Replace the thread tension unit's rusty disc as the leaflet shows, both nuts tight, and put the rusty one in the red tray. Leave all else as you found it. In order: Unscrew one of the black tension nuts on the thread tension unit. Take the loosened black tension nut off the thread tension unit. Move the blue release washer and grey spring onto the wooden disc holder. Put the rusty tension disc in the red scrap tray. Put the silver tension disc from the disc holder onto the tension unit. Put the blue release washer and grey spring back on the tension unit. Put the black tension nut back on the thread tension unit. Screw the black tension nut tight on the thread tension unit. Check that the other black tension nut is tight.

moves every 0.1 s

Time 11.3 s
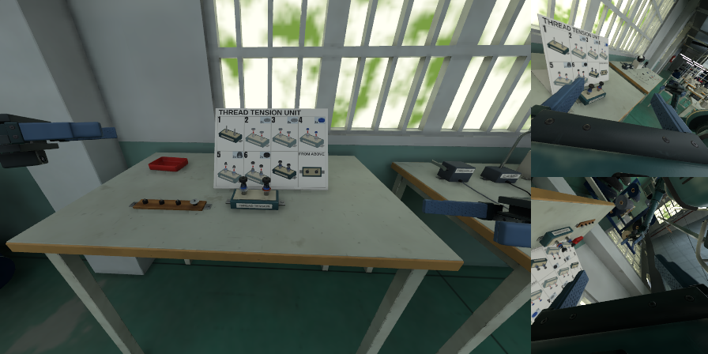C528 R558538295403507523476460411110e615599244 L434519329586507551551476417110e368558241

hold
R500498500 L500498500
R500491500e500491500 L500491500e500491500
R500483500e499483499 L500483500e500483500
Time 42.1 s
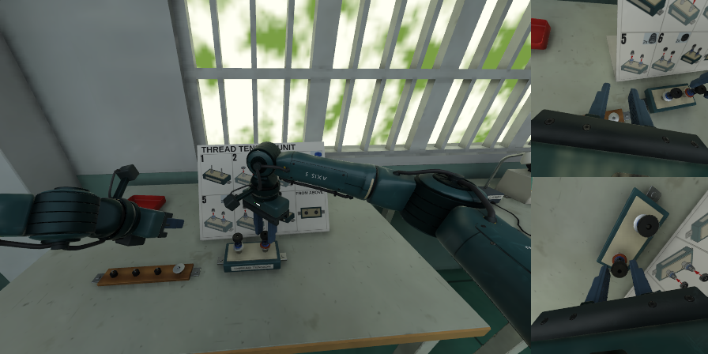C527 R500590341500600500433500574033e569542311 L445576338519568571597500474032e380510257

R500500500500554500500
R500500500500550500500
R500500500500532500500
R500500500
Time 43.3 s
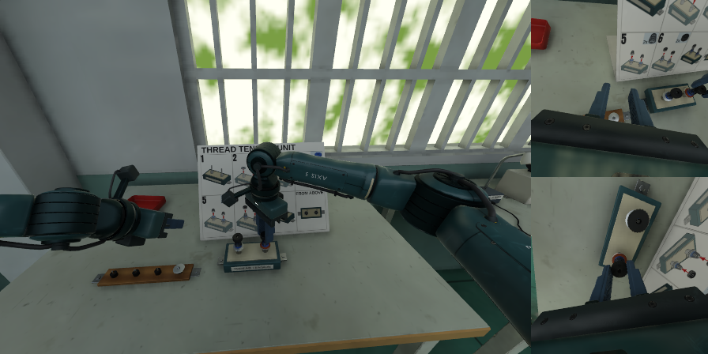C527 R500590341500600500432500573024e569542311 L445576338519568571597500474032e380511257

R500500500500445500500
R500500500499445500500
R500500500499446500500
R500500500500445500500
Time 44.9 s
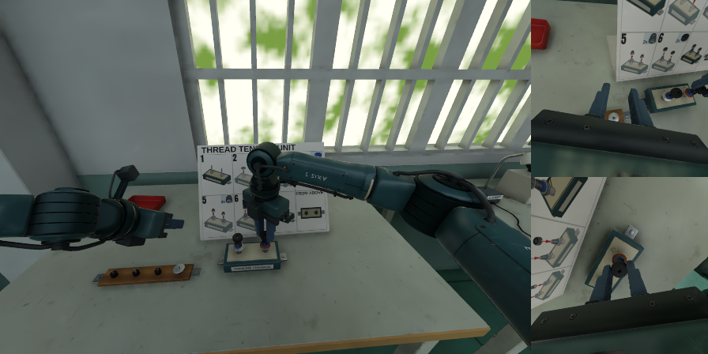C527 R500590341500600500582500442024e569542311 L445576338519568571597500474032e380511257

R500500500500445499500
R500500500500445499500
R500500500499445500500
R500500500499446500500
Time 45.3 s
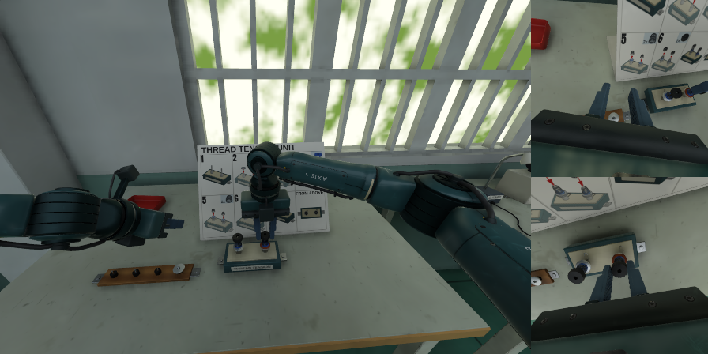C527 R500590341500600500598500522024e569542311 L445576338519568571597500474032e380511257

R500500500500446500500
R500500500500449500500
R500500500500468500500
R500500500500489500500
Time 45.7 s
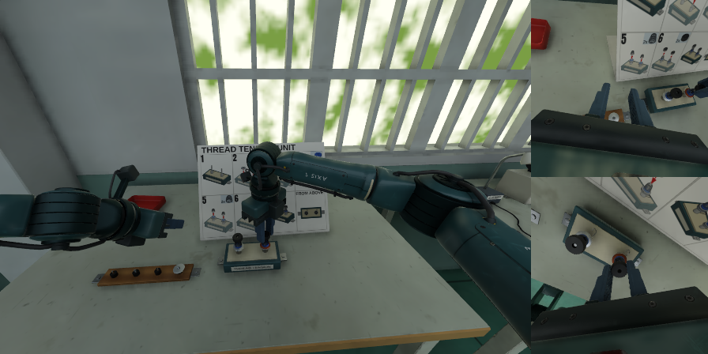C527 R500590341500600500562500579024e569542311 L445576338519568571597500474032e380511257

hold
hold
R500500500500509500510
R500500500500521500509
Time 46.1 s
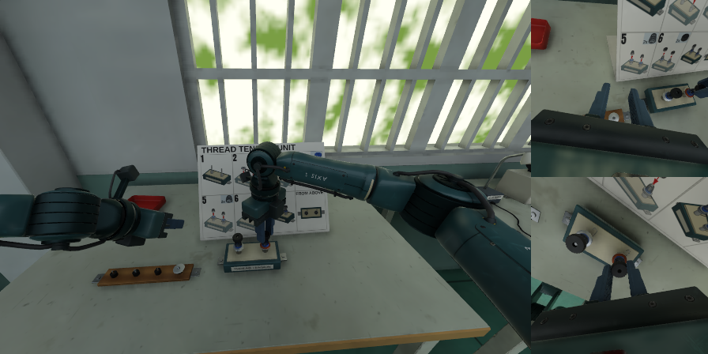C527 R500590341500600500565500576028e569542311 L445576338519568571597500474032e380511257

R500500500500536500500
R500500500500548500500
R500500500500553500500
R500500500500555500500
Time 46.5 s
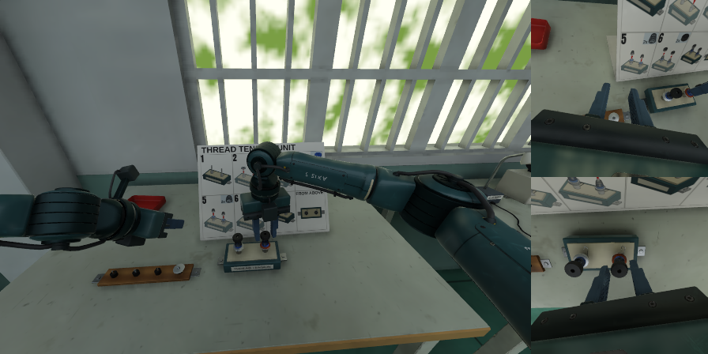C527 R500590341500600500598500520033e569542311 L445576338519568571597500474032e380511257

R500500500500555500500
R500500500501555500500
R500500500501555500500
R500500500500555500500
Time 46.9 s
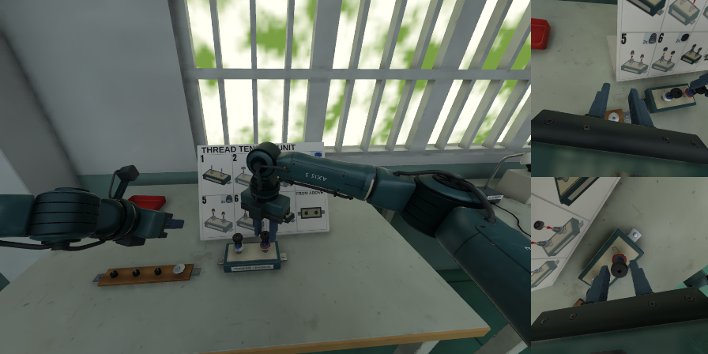C527 R500590341500600501580500440033e569542311 L445576338519568571597500474032e380511257

R500500500500554500500
R500500500500554500500
R500500500500555500500
R500500500500555500500
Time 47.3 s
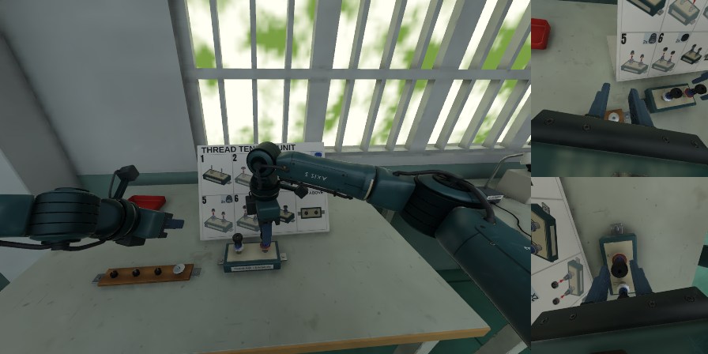C527 R500590341500600500509500400033e569542311 L445576338519568571597500474032e380511257

R500500500501555500500
R500500500501554500500
R500499500500554500500
R500500500500555500500
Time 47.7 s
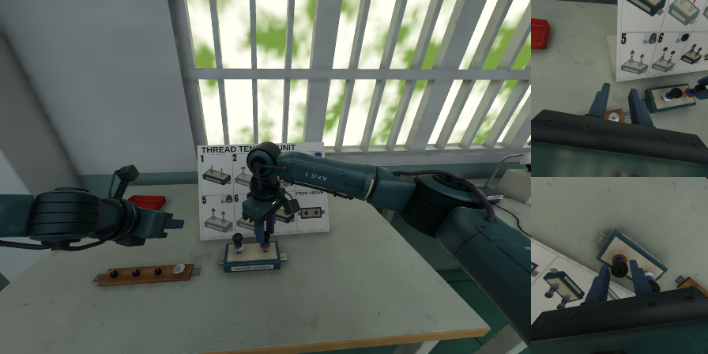C527 R500590341500600500433500426033e569542311 L445576338519568571597500474032e380511257

R500500500500555500500
R500500500500554500500
R500500500501555500500
R500500500501555499500
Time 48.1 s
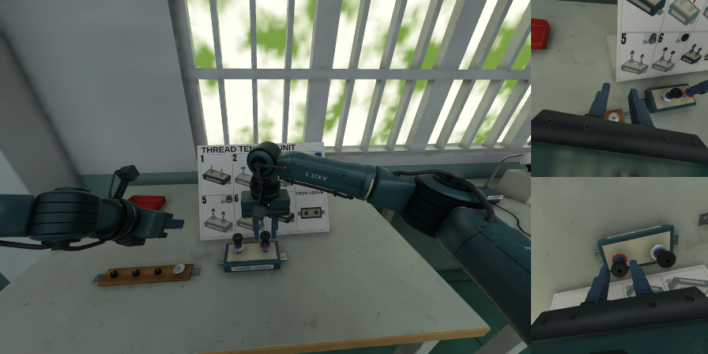C527 R500590341500600500400500501033e569542311 L445576338519568571597500474032e380511257

R500500500500555500500
R500500500500554500500e499495500
R500500500500554500500
R500499500500555500500
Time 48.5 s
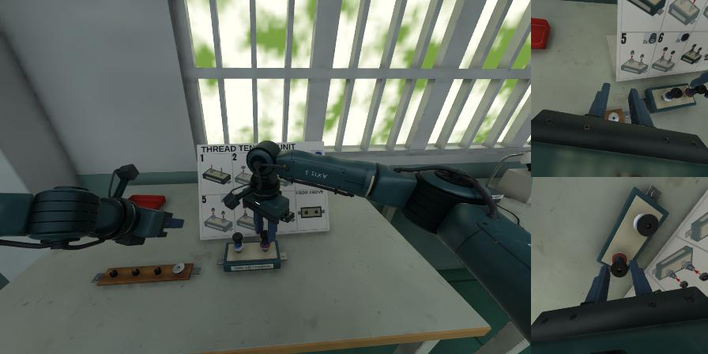C527 R500590341500600500433500574033e569540311 L445576338519568571597500474032e380510257

R500500500500555500500
R500500500500551500500
R500500500500532500500
hold
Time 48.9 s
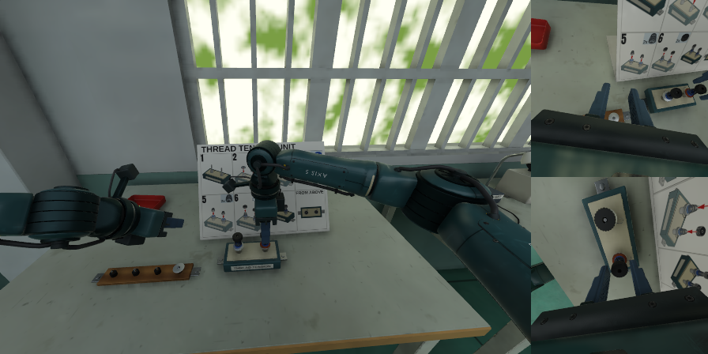C527 R500590341500600500496500600033e569540311 L445575338519568571597500474032e380510257

hold
hold
R500500500500491500482
R500500500500479500500
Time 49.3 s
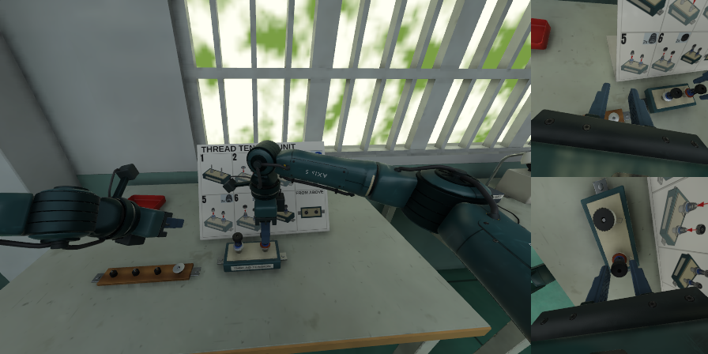C527 R501590341500600500492500600028e569540311 L445575338519568571597500474032e380510257

R500500500500464500500
R500500500500452500500
R500500500500447500500
R500500500500445500500
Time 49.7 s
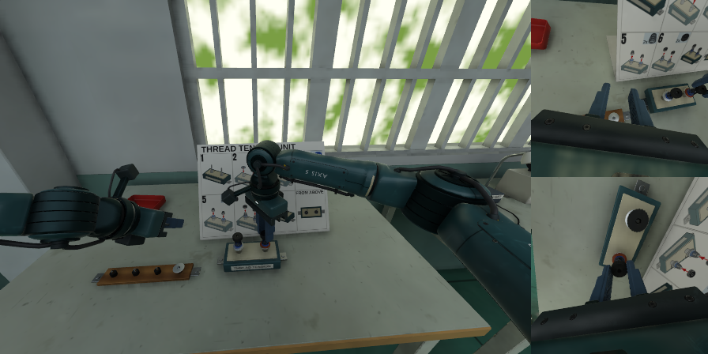C527 R501590341500600500432500574024e569540311 L445575338519568571597500474032e380510257

R500500500500445500500
R500500500499445500500
R500500500499445500500
R500500500500445500500
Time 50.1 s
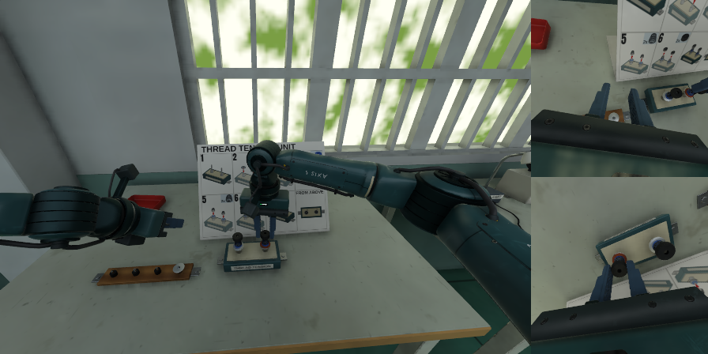C527 R500590341500600500400500499024e569541311 L445575338519568571597500474032e380510257

R500500500500445500500
R500501500499445500500
R500501500499446500500
R500501500500446500500
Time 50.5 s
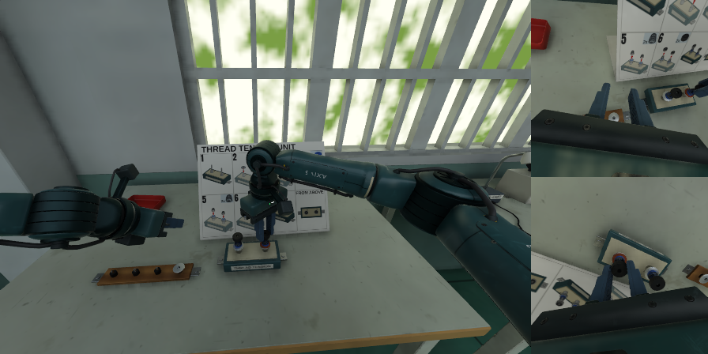C527 R500589341500600500434500425024e569541311 L445575338519568571597500474032e380510257

R500501500500445500500
R501501500499445500500
R501501500499445500500
R501501500499445500500
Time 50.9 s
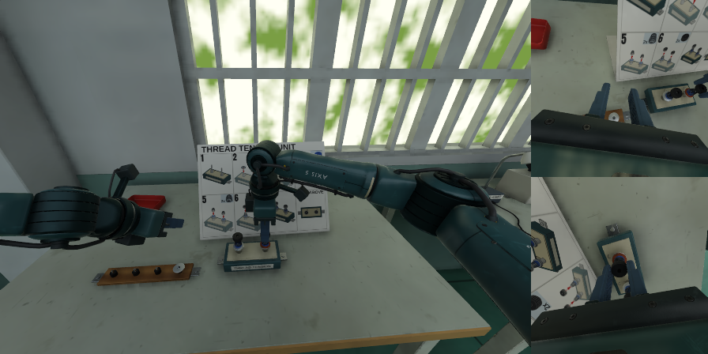C527 R500589341500600501512501401024e569541311 L445575338519568571597500474032e380510257

R501501500499446500500
R500501500499446499500
R500501500499445499500
R500501500499445500500
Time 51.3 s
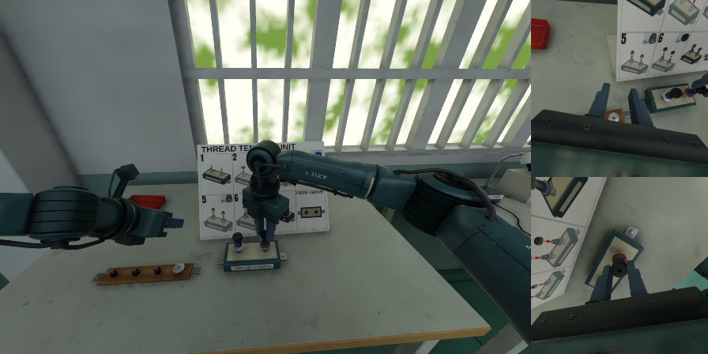C527 R500589341500600501581500442024e569542311 L445575338519568571597500474032e380510257

R500500500499445500500
R500500500500445499500
R500500501500445500500
R500499501499445500500
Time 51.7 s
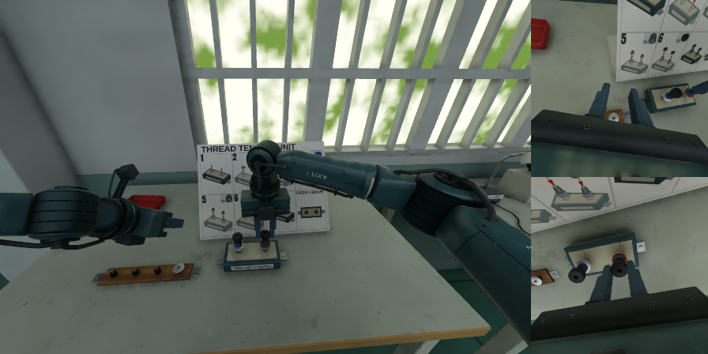C527 R500589341500600500598500522024e569542311 L445575338519568571597500474032e380510257

R500499501500446499500
R500498500500449500500
R500498500500468500500
R500499500
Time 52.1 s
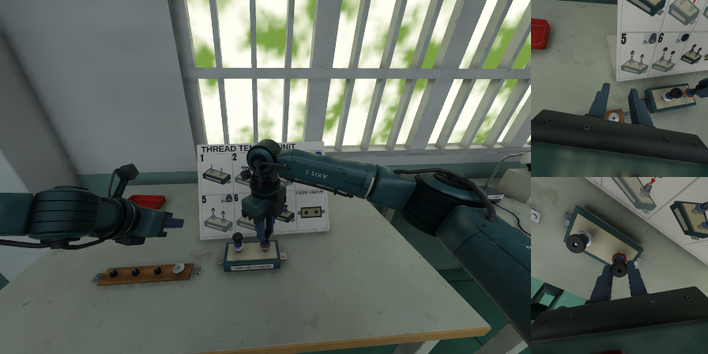C527 R501589341500600500562500579024e569542311 L445575338519568571597500474032e380510257

hold
R500500500500500500500
hold
R500495500
R501490500
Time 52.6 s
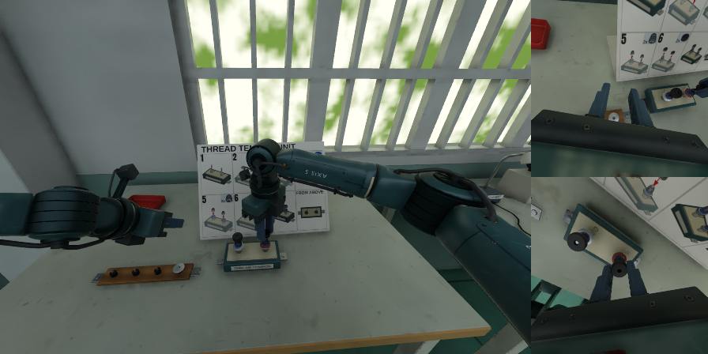C527 R501588341500600500561500579024e569541311 L445575338519568571597500474032e380510257

R505484501
R511481502500501500500
R520484503500505500500
R529489504500509500500
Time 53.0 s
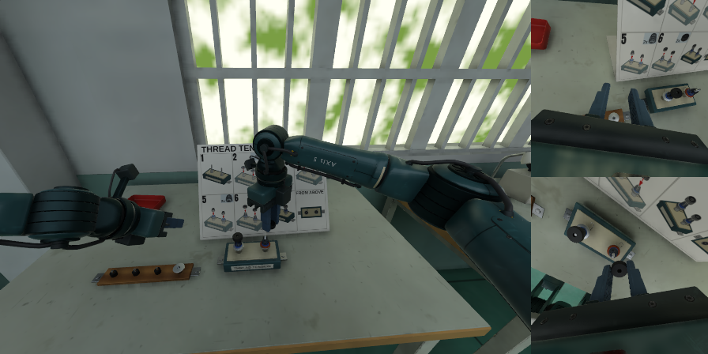C527 R506581342500600500563499577024e573538310 L445575338519568571597500474032e380510257

R537494506500512500500
R543497507500514500500
R546499508499514500500
R547500508499514500500
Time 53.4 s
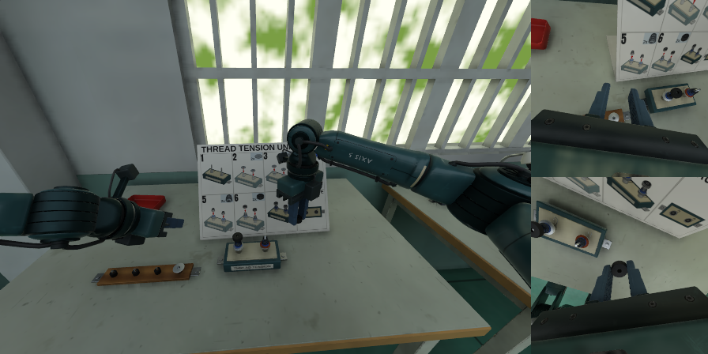C527 R524579345500600500577500563024e587538307 L445575338519568571597500474032e380510257

R545500507500513500500
R541500506500512499500
R532500505500509499500
R521501504500506500500
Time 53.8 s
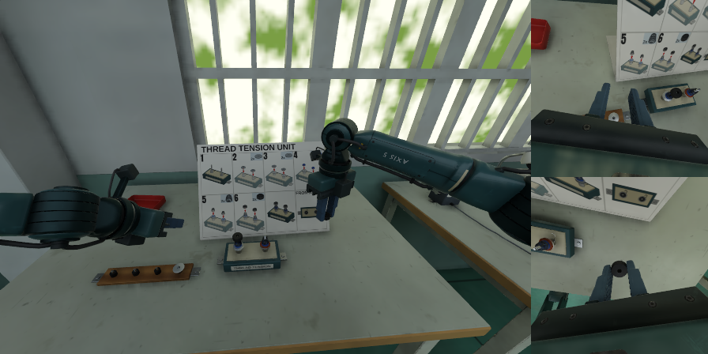C527 R541579348500600500587500549024e598539301 L445575338519568571597500474032e380510257

R510500502500503500500
hold
hold
hold
hold
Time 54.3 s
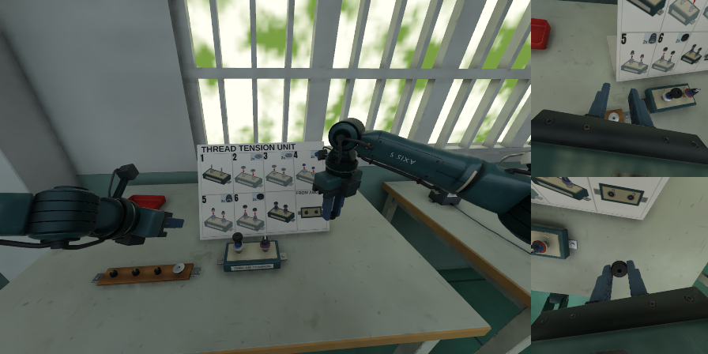C527 R544579348500600500589500546024e599539300 L445575338519568571597500474032e380510257

L498499500501500500500
L495497501502499500500
L491495501502497499500
L487494502502496498500e495503490
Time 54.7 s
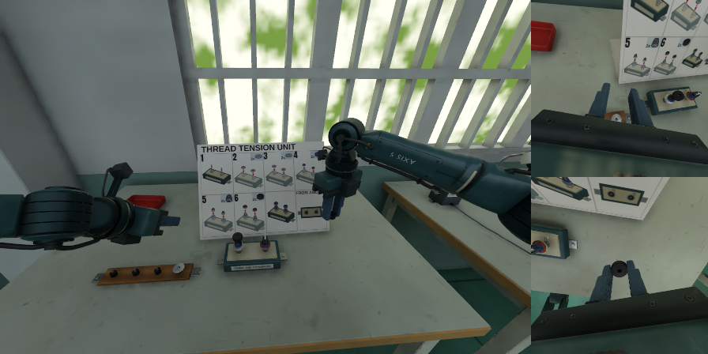C527 R544579348500600500589500546024e599539300 L442574339518566573597500477032e378512255

L484492502503495498500e494503487
L482490502504494498500e493506485
L480489502504493498500e492509484
L478488502505492497500e491512483
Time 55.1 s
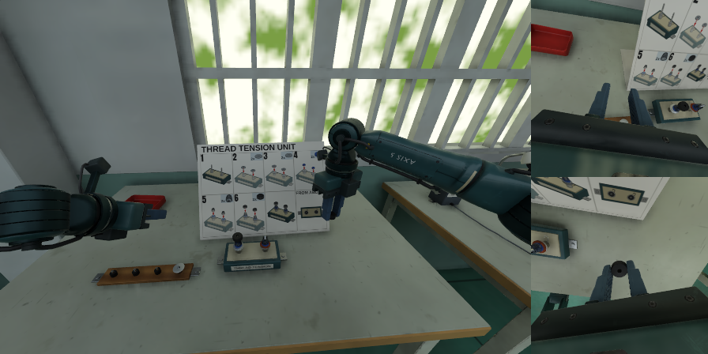C527 R544579348500600500589500546024e599539300 L434569340512560579599497486032e375514248

R500500500 L477488501506492496500e490515481
L478488500506492495500e489520480
L479488500506492494500e490521480
L481489499506492493500e492525483
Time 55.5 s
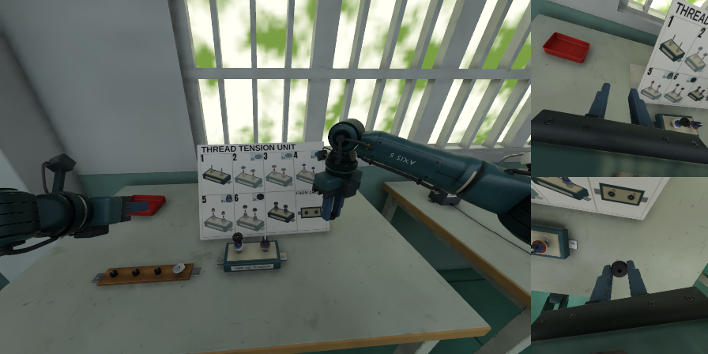C527 R544579348500600500589500546024e599539300 L424564340507552585599490498032e371523239

L485489499506492492500e492529486
L488491500506492491500e493532490
L492493501506493491500e494534493
L496496502505494490500e496537498
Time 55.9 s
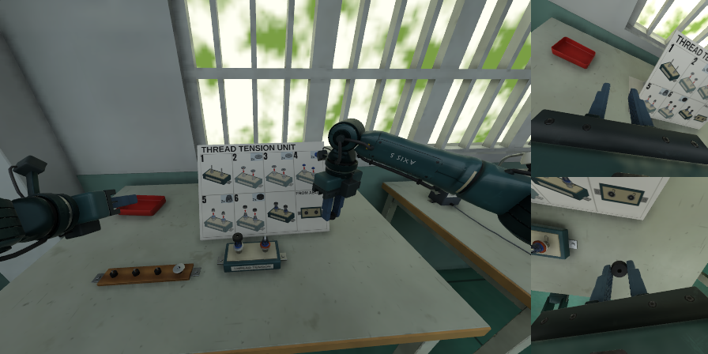C527 R544579348500600500589500546024e599539300 L420561340504543590597475507032e367537234

L500501504503495488500e498539504
L505506506501496487500e502539510
L513508508499498486500e505539517
L519512509496499487500e506536521
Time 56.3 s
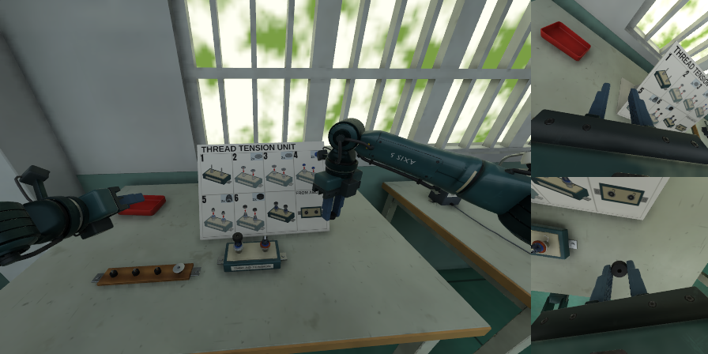C527 R544579348500600500589500546024e599539300 L423563343508542590589457512032e368554238

L526514509495501489500e510533527
L535513509494503490500e513528533
L542512509493505492500e514520537
L548509508494507495500e517515540
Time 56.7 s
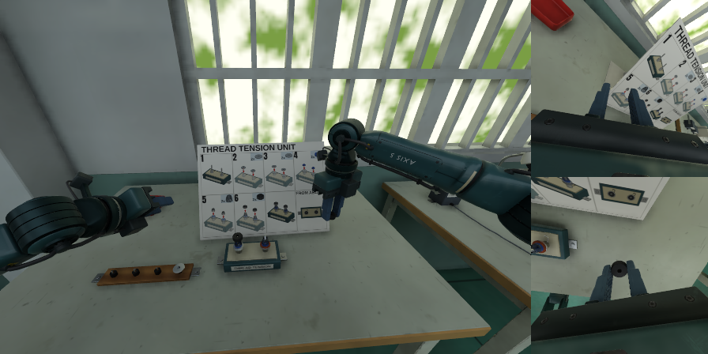C527 R544579348500600500589500546024e599539300 L440569347520548585583446511032e373566252

L552505505494509497500e520510542
L555502502494510499500e522504543
L555501498495511502500e523498542
L554500496496511505500e523491541
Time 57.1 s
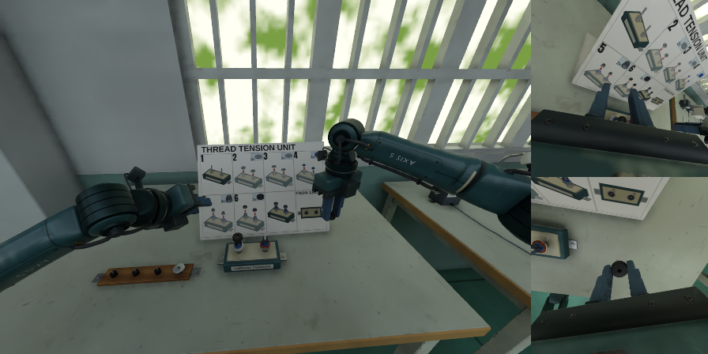C527 R544580348500600500589500546024e599539300 L464570347532555577585447503032e383568272

L551499493497511507500e525485539
L547498491498510508500e524482535
L542498490499509510500e524480532
L537499490500509511500e527475529
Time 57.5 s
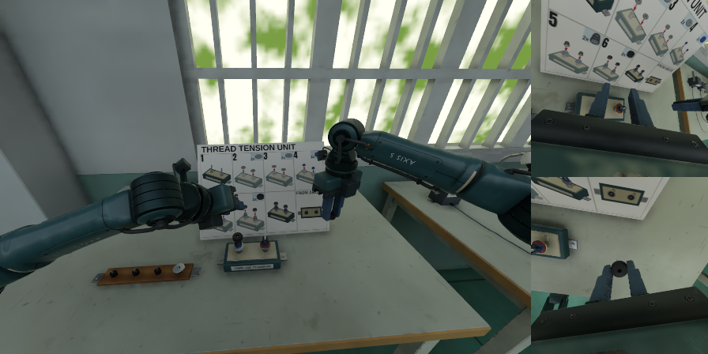C527 R544579348500600500589500546024e599539300 L484569344534562571591460491032e394560288

L531499490501508512500e524474524
L526500490501506512500e525474521
L521500491502505512500e522474517
L517500493503504512500e520476514
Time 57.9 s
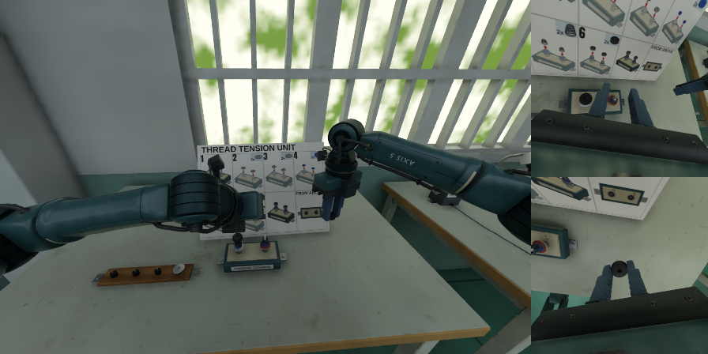C527 R544580348500600500589500546024e599539300 L495570340528566570596478482032e405549298

Re500501500 L513500495503503511500e519477511
L509500496503503510500e517477507
Re500498500 L507500496502502509500e514481506
L505500497502501508500e512485505
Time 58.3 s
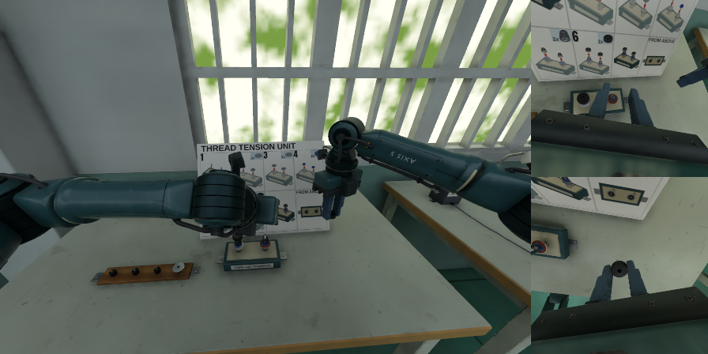C527 R538576346500600500589500545024e593536298 L493566336521567571597494477032e406536301

L503499498502501506500e510488503
L502500499502501504500
L501500500501500502500
L500500500500500501500
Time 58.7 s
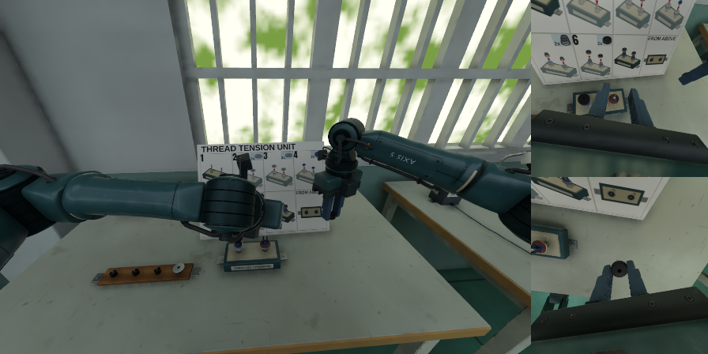C527 R544579348500600500589500546024e599539300 L500569338517567573597500477032e415536303

L500500500
hold
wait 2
L501506502
L502512505
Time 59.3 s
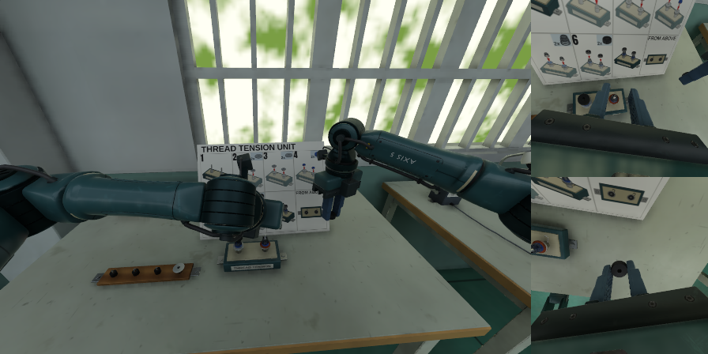C527 R544579348500600500589500546024e599539300 L500570338517567573597500477032e415537303

L504519507e503506502
L504524508e505509502
L503524506
L502522504
